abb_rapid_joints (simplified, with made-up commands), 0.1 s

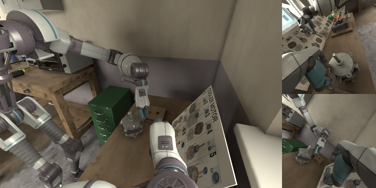R joints 76 30 -42 72 119 -80 -76, 771 -63 169, -9 56 -82, -14 81 57, 19, tips 24 31 133, 25 86 135, 8 54 93. L joints 70 53 -56 112 73 -60 -13, 643 150 74, 0 1 -100, -47 88 1, 2, tips 24 -42 133, 27 -75 135, 9 -54 87. Torso joints 458. Base. Camera 811 -359 535, -27 82 -51, 96 28 -4
T_ROB_R: MoveAbsJ [76.5,29.9,-42.3,71.5,119.2,-80.0,-76.1], v10, fine, tool0;
T_ROB_R: g_MoveTo 19.1;
T_ROB_R: Set_thumb [24.4,30.7,133.4];
T_ROB_R: Set_index [25.4,86.2,135.1];
T_ROB_R: Set_middle [8.4,54.2,92.5];
T_ROB_L: MoveAbsJ [70.2,53.1,-56.1,112.3,72.6,-59.8,-13.4], v10, fine, tool0;
T_ROB_L: g_MoveTo 2.2;
T_ROB_L: Set_thumb [23.7,-42.2,132.8];
T_ROB_L: Set_index [26.7,-75.4,135.1];
T_ROB_L: Set_middle [8.9,-54.3,86.5];
Set_torso [457.8];
Set_base [0.0,0.0,0.0];

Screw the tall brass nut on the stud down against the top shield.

T_ROB_R: Set_thumb [24.4,30.1,133.4];
T_ROB_R: Set_index [25.4,86.2,135.0];
T_ROB_R: Set_middle [8.4,54.8,92.7];
T_ROB_L: MoveAbsJ [66.3,53.6,-54.3,118.4,53.7,-61.0,15.4], v300, fine, tool0;
T_ROB_L: g_MoveTo 3.2;
T_ROB_L: Set_thumb [23.7,-42.0,132.9];
T_ROB_L: Set_index [26.0,-75.8,135.2];
T_ROB_L: Set_middle [8.9,-54.4,90.8];
Set_base [0.0,-0.1,0.0];
